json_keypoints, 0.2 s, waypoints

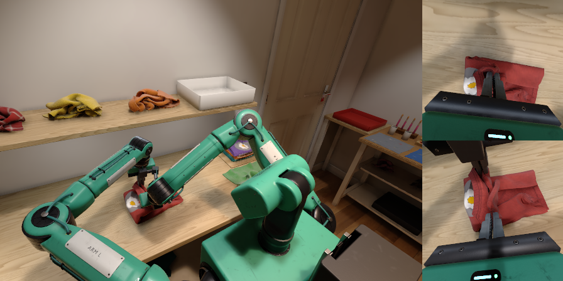R 513 170 87, 62 0 -79, -5 -100 -5, 4. L 639 171 89, 16 5 -99, -9 -99 -6, 3. Base. Camera -118 346 757, 70 -51 -51, -55 -83 7
{"right": {"points": [438.8, 170.1, 181.6, 513.5, 182.5, 87.7, 512.2, 158.5, 86.6]}, "left": {"points": [620.7, 165.0, 207.8, 638.3, 159.0, 88.7, 640.5, 182.2, 90.1]}, "base": [0.0, 0.0, 0.000]}

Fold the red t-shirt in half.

{"right": {"points": [439.0, 168.2, 181.0, 513.7, 181.4, 87.1, 512.3, 155.7, 85.9]}, "left": {"points": [621.3, 160.9, 207.1, 638.4, 156.0, 87.7, 640.8, 181.2, 89.7]}, "base": [0.0, -0.7, 0.000]}
